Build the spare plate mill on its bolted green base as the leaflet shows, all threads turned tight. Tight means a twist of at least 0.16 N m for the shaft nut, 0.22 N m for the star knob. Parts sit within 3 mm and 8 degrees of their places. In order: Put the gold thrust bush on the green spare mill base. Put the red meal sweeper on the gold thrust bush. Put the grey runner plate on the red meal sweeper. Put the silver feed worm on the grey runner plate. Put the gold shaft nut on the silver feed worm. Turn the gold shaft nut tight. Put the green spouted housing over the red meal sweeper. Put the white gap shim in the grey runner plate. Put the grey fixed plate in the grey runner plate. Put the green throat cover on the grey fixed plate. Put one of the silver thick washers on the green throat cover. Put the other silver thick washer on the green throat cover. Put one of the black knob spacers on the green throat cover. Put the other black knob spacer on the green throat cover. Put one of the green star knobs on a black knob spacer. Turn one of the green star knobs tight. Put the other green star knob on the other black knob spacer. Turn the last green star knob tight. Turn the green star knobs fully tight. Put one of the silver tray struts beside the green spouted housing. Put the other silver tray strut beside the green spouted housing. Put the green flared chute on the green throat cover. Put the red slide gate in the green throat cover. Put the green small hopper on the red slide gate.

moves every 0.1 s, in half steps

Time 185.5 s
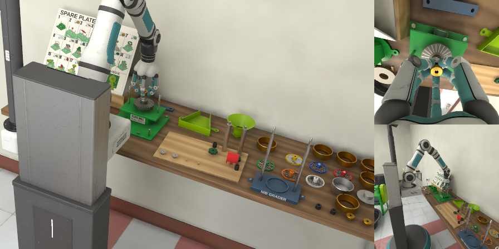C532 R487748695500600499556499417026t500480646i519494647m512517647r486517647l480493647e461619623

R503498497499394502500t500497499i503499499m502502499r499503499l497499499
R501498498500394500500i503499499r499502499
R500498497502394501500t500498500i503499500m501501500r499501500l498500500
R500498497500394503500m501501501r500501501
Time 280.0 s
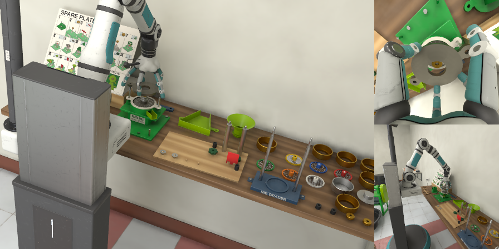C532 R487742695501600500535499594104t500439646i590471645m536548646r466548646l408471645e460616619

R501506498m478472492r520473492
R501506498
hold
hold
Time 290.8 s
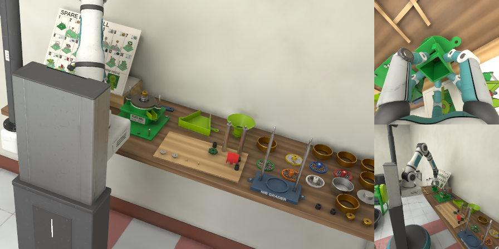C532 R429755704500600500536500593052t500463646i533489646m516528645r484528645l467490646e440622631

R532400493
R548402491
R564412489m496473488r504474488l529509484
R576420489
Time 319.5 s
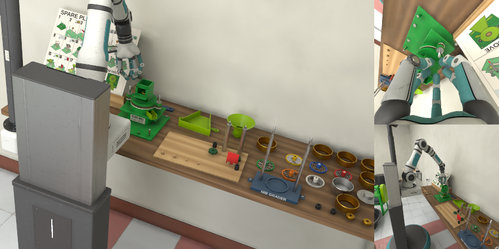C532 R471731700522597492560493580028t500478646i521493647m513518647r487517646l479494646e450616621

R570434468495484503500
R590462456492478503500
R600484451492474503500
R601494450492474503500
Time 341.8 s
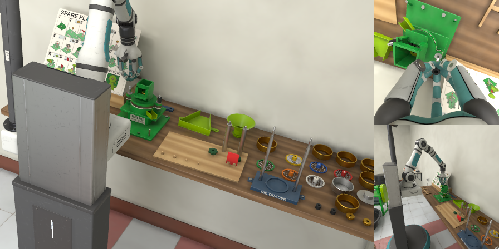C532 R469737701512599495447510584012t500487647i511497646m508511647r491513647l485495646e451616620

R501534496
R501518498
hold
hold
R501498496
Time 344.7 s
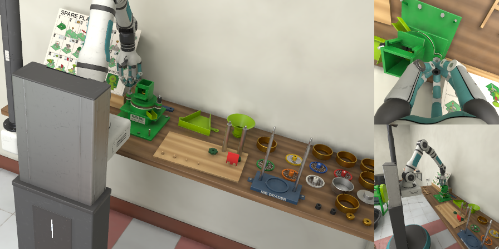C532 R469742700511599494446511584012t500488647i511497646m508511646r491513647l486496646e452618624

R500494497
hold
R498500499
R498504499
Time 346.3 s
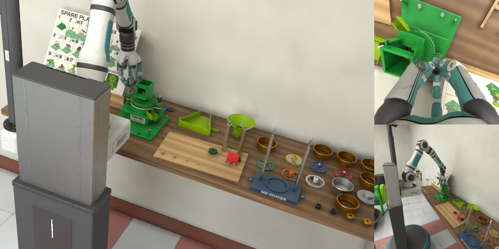C532 R469742701511599494446511584012t500488647i511497646m508511646r491513647l485496646e452618624

R501494496
R500496494
R498500493
R498504496t499510495i491503495m488490491r511485489l511506493
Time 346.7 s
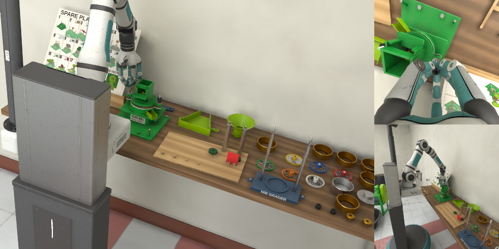C532 R469742700511599494446511584012t500488647i511497646m508511646r491513647l485495646e452618623

R500506497t499508496i493502497m490491493r510487491l509505495
Rt499509496i491502496m489490492r510486490l510506494
Rt499511494i489503494m488489490r511484489l511506493
Rt499512493i487504492m487488489r512483488l512507492
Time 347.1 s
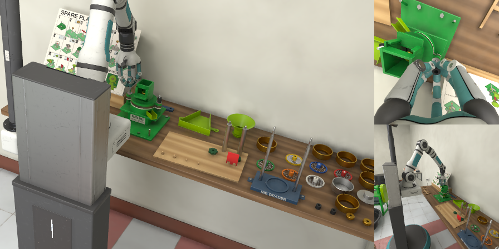C532 R468742700511599494446511584012t500487647i512496647m508511647r491513647l486495646e452618624

Rl512507493
hold
R501498498
R503494500
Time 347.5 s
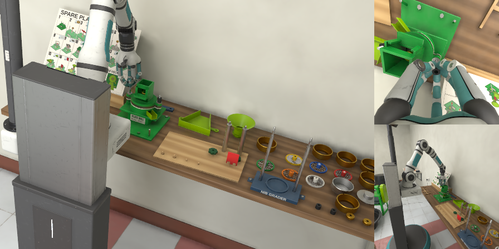C532 R468742700511599494446511584012t500488647i511497646m508511646r491513647l485495646e452618624

R503496500
R503500500t500508496i493502496m490492493r509487491l509505495
R501504498
R501506498
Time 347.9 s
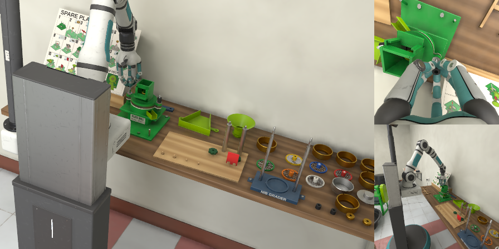C532 R469742701511599494446511584012t500487647i512496647m508511646r491513647l485495646e452618624

Rt500510495i491503495m488490492r510485490l510506494
Ri489503494m487489491r511484489l511506493
Rt499512494i487504493m487488490r512483488l512507493
hold
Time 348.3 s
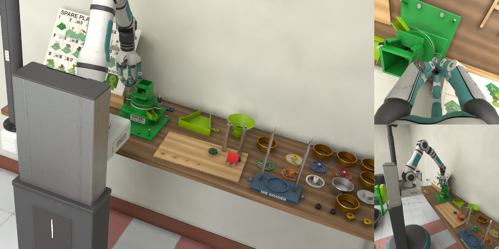C532 R469742701511599494446511584012t500488647i511497647m508511647r491513647l486495646e452618624

R503504497
R503498497
R502494494
R502496494
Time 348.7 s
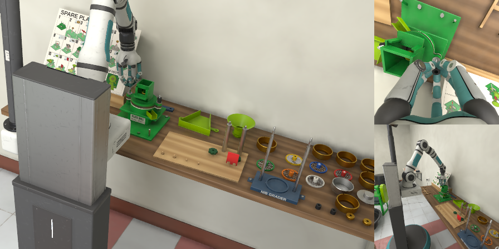C532 R469742700511599494446511584012t500488647i511497647m508511647r491513647l485496646e452618624

R502500494t500508495i493502495m489491492r509487491l508505495
R502504494
R501506496
Rt500510495i491502495m488490491r510485490l510505494
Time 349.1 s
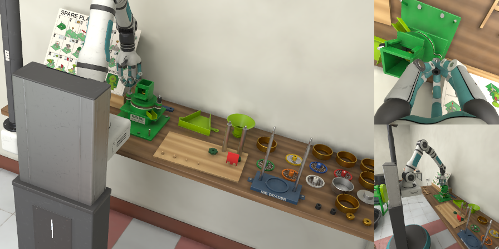C532 R469742700511599494446511584012t500487647i512496646m508511647r491513647l485495646e452618624

Rt500511494i489503494m487489490r511484489l511506494
Rt500512494i487504493m486488489r511483488l512507493
hold
hold
R503498497
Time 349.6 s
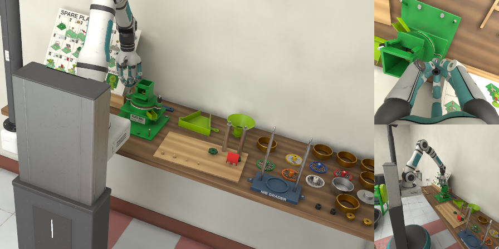C532 R469742700511599494446511584012t500488647i511497646m508511646r491513647l485495646e452618624

R504494498
hold
R503498500t500509496i493502497m489492493r509487492l508505496
R503504500
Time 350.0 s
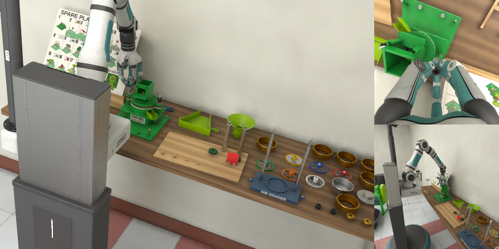C532 R469742700511599494446511584012t500487647i511497647m508511647r491513647l485495646e452618624

R501506498i493502496
R501504496r510486491
hold
R501500498
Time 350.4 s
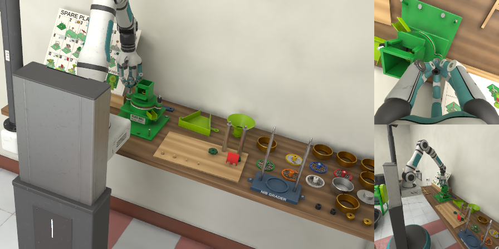C532 R470743700511599494446511584012t500487648i511497647m507512647r490513647l485495647e452618624

hold
hold
R500508497498500496500
R500518497498500493500
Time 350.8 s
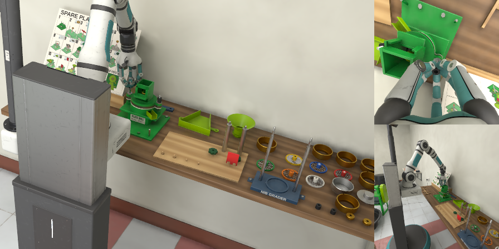C532 R470744700512599493447512584012t500487648i511497647m507512647r490513647l485495647e452619625

R498522499498500493500
R500522497t499510494i491502496m490490492r511486490l510507494
R500520497t499511493i490502494m489489490r512485488l512508492
R500516497t499509495i492502496m491491493r510488492l510506494
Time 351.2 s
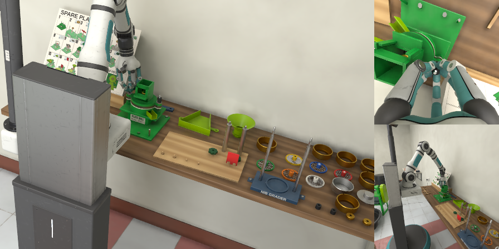C532 R470749700515599492447515584012t500487647i511496647m507511646r490513647l485495647e452621628

R500508497t500503499i497501499m497497498r503496498l503502499
Rt500500501i501500500m500501500r499500500l500499500
Rt500499500i501500500m500501500r499500500l499500500
Ri501500500m500501500r500501500
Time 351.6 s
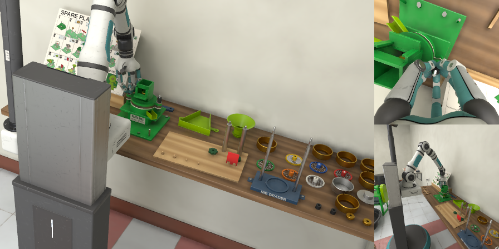C532 R469750700515599492447514584015t500486649i512496647m508512647r489514648l483494648e452621629

Rt500499499i501500499r500501499l499500499
Rt500497499i503499499m502503499r499502499l498500499
Rt500493499i506498500m504505500r497505499l494499499
R501498498t500495499r498503499
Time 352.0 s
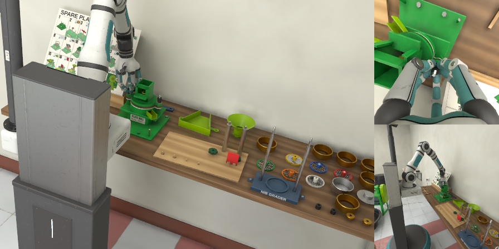C532 R469750700515599492447514584020t500482647i514495646m509514646r488516647l481494646e452621629

Rm502502501r499501500l497499500
Rt500501500r501499500
Rt500501500r502498500
R503498497500500500500
Rl500499501
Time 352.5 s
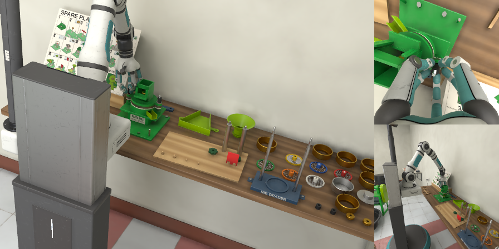C532 R469750700515599492447515583023t500480647i518494647m511516647r489516647l478493647e451621629

Rl500498501
R501496498
R497476500
R493452502
R496428499l500501500
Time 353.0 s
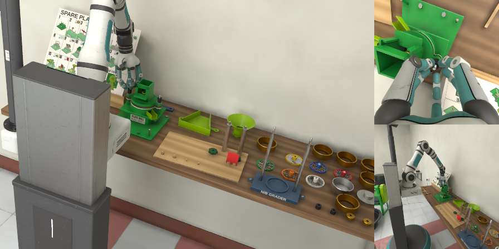C532 R468743701515599492447515584023t500480647i518494647m511516647r489516647l478492647e451619626

R504416493500498500500t500499500i502499500m501501500r499501500l499501500
R524412481500494503500t500495500i505498500m503504500r497504500l496500500
R546422468500490503500t500492500i508497500m505507500r495507500l493498500
R572446453499484504500t500489500i510497500m506509500r493509500l490497500
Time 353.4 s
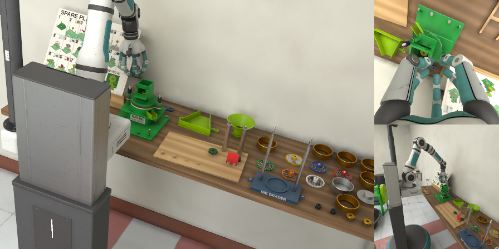C532 R475726697514599494442513580034t500474647i523492647m515520647r486520646l474492647e451614615

R586472442499480504500t500489500i512496500m507509500r493510500l489496500
R595490439500478506500t500489500i512496500m507510500r493510500l488496500
R596500437500478506500t500492500i509497500m506508500r494508500
R594510436500478506500m504505500l496499500
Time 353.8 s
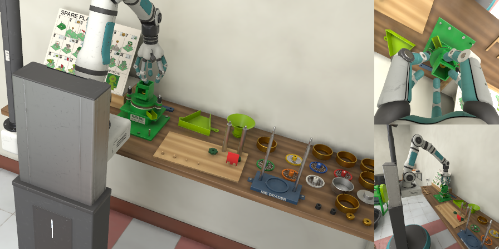C532 R494725684510599496429510570060t500462647i536488647m522531647r478531646l462488647e455611606

R593518438499478504500r498502500
R593526438499478504500l501500500
R593528438502478504500i501500500
R590528438502478504500
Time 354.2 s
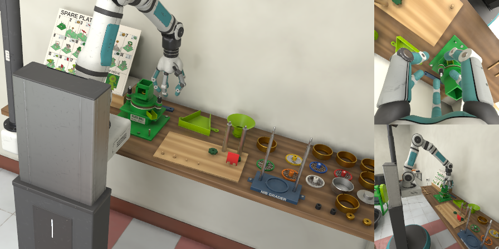C532 R514731671506600498419506558063t500461647i537488647m523532647r477532646l462488647e460611603

R590526438500478503500
R592526439500478503500
R592526439502480504500
R592526439503480503500
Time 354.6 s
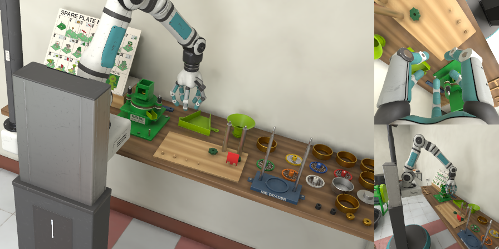C532 R533737658503600500411503545063t500461647i538488647m523532647r477532646l462488647e469613603

R590526438503478503500
R590526438503478503500
R589528439502478501500
R581532446502480501500
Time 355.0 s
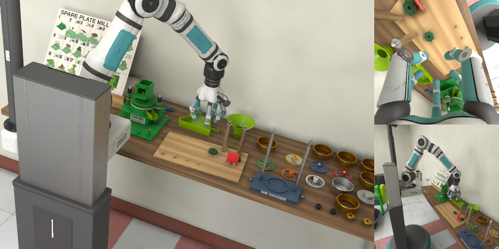C532 R552743645500600502404500530063t500461647i538488647m523532647r477532646l462488647e481617603

R569538454502482501500
R546546468502488501500
R523552483
R507554495
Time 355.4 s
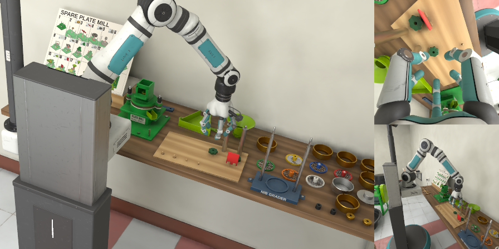C532 R561753639498600503403498523063t500461647i538488647m523532647r477532646l462488647e492623604

R500556497
R498552499
R498544499
R498524499
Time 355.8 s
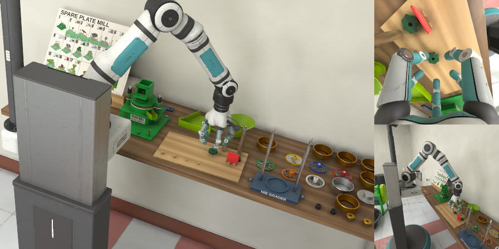C532 R561764639499600503403498523063t500461647i538488647m523532647r477532646l462488647e497628607

hold
R498498499
hold
R497502500
R497516500
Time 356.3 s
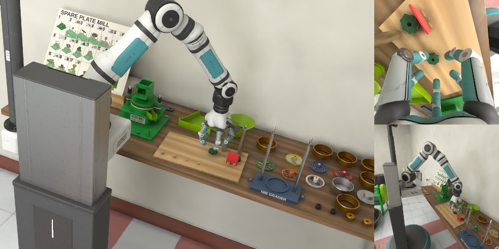C532 R561765639499600503403498523063t500461647i538488647m523532647r477532646l462488647e498629607

R498534499
R498546499
R497548497
R497538497
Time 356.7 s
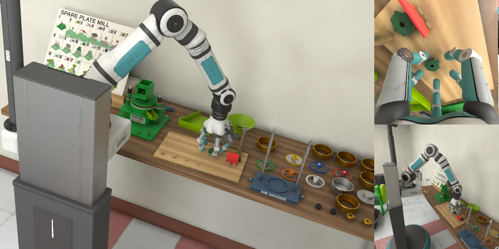C532 R561774640499600503403498523063t500461647i538488647m523532647r477532646l462488647e502633609

R498526499
R498512499
hold
hold
Rt500504500i496501500m498497500r502498500l504502500
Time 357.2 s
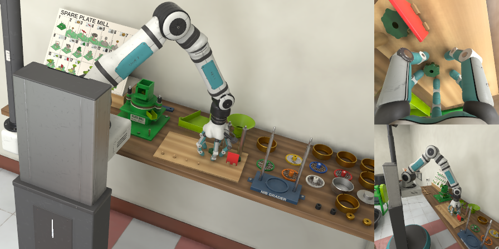C532 R561777639499600503403498523063t500461647i538488647m523532647r477532646l462488647e504635610

Rt500506500i495501500m497495500r503497500l506502500
Rt500506500i495502500m497495500r503497500
Rt500506500i495502500m497495500r503496500l506502500
Rt500506500i495502500m496495500r502496500l506502500
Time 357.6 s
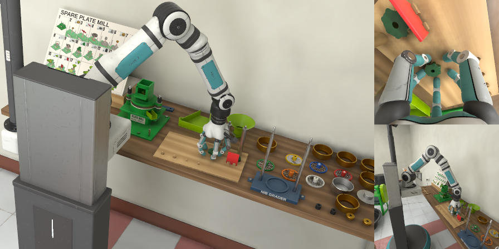C532 R561777640499600503403498523050t500469647i532490647m520527647r480528646l469490647e504635610

Rt500506500i495501500m496496500r502496500l506502500
Rt500506500i495501500m496495500r503496501l506502500
Rt500506500i495502500m496495500r503496501l506502500
Rt500506500i495502500m497495500r503496500l506502500
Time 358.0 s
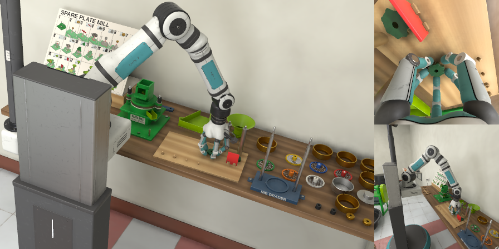C532 R561777640499600503403498523037t500476647i526491647m515521647r483524647l476492647e504635610

Rt500506500i495502500m496495500r504495500l506502500
Rt500501499i495502500m499499499r504495499l502500499
Rt500500499i495502500r504495500
Ri494502500r501499499
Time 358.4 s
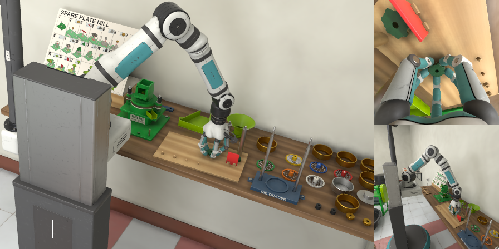C532 R561777640499600503403498523033t500477647i522493648m515521647r485520648l477492647e504635610

Rt500507498i495502497m495493497r504495497l509503497
Rt500511496i490503494m491488495r508490494l514505494
Rt500514494i485505491m489485492r511486491l519506491
Rr511485491
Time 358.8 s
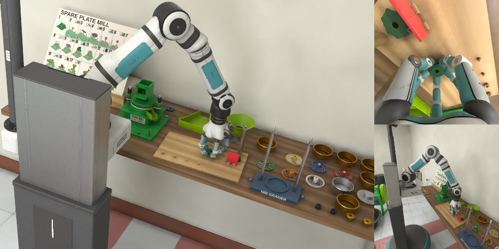C532 R561777640499600503403498523031t500479647i521493646m515519647r485520647l478494647e504635610

Rt500512494m489486491
hold
hold
R498480499
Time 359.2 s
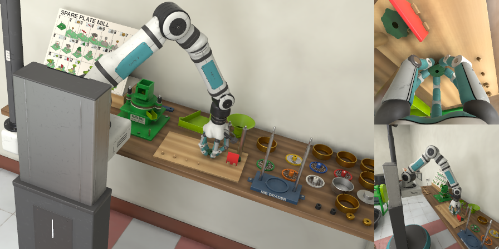C532 R561777640499600503403498523030t500479647i521493646m515519647r486520647l478494647e504635610

R493464502
R476458516
R456462533500502503500
R439458550500504503500
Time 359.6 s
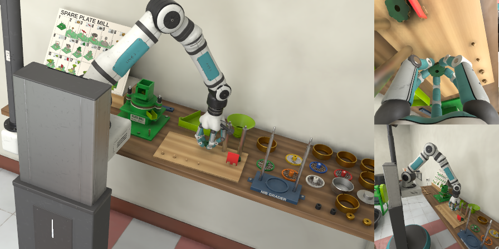C532 R555769644498600503403498524030t500479647i521493646m515519647r486520647l478494647e499630610

R426454558500506506500
R420450563500506506500m488487492l518504491
R420450563500506506500
R418450562500504506500
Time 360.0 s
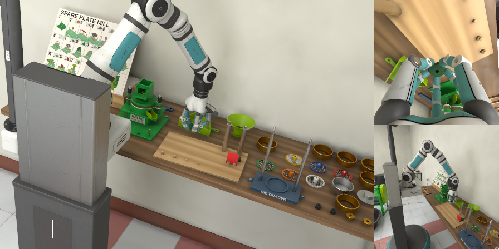C532 R538759658495600503404495528030t500479647i521493646m514519647r485520647l478493647e487624613

R420450563500504506500
R421452564500506506500
R422452563500506506500
R422450563502506504500
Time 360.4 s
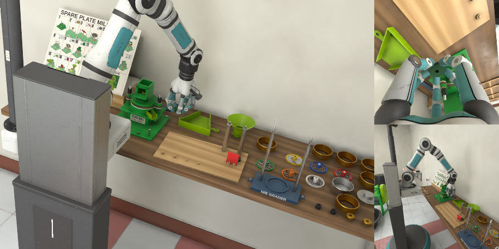C532 R522749672492600503406492532030t500479647i521494646m514519647r485520647l478493647e476619614

R421450561502504504500
R421452561502504507500
R426458558502506507500
R445482542
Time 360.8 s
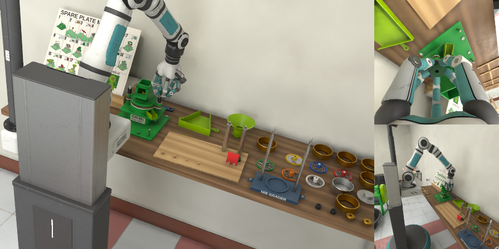C532 R505740685489599504407489535030t500479647i521494646m514519647r485520647l478493647e468616614

R468504525500502503500
R488508511
R499502502
R500500497
